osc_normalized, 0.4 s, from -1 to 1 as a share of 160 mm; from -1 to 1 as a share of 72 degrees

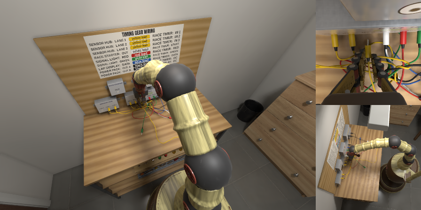R 692 38 76, 17 0 -98, 0 -100 0, 12. Base. Head -22 48. Camera 51 162 778, 62 -25 -74, -37 -93 0

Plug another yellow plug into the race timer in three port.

[0.056, -0.010, -0.003, 0.001, 0.007, 0.007, 1.00, 0.000, 0.000, 0.000, 0.000, 0.000]
